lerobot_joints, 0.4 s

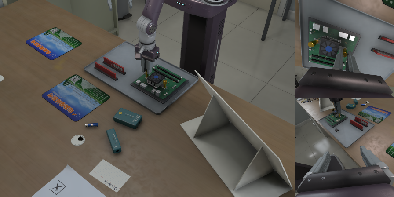R joints 57 22 43 120 67 51 -8, 275 -221 157, 40 70 -59, 88 -48 2, 94. L joints -3 37 33 83 0 27 -165, 468 167 78, -1 0 -100, 22 -98 0, 14. Torso joints 708. Base. Camera 1269 980 1002, -51 -51 -69, -71 70 0
{"right_j1.pos": 56.6, "right_j2.pos": 22.5, "right_j3.pos": 43.2, "right_j4.pos": 120.3, "right_j5.pos": 67.1, "right_j6.pos": 51.5, "right_j7.pos": -8.2, "right_grip.pos": 100, "left_j1.pos": -3.0, "left_j2.pos": 37.3, "left_j3.pos": 32.9, "left_j4.pos": 83.2, "left_j5.pos": 0.2, "left_j6.pos": 26.9, "left_j7.pos": -164.7, "left_grip.pos": 15, "t1.pos": 707.9, "forward.pos": 0.0, "left.pos": 0.0, "turn_left.pos": 0.0}

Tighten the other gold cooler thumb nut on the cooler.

{"right_j1.pos": 56.6, "right_j2.pos": 22.5, "right_j3.pos": 43.2, "right_j4.pos": 120.3, "right_j5.pos": 67.0, "right_j6.pos": 51.4, "right_j7.pos": -8.3, "right_grip.pos": 100, "left_j1.pos": -2.9, "left_j2.pos": 37.1, "left_j3.pos": 33.0, "left_j4.pos": 83.4, "left_j5.pos": 0.5, "left_j6.pos": 26.6, "left_j7.pos": -165.4, "left_grip.pos": 26, "t1.pos": 707.9, "forward.pos": 0.0, "left.pos": 0.0, "turn_left.pos": 0.0}
